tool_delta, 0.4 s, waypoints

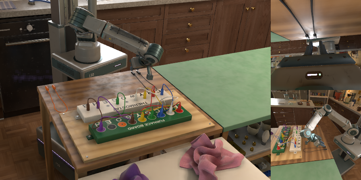R 35 724 1521, -33 65 68, -90 0 -44, 22. Base. Camera 770, 2 49 87, 100 -5 0

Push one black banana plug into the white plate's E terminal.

R518500529500488500500 B500500500
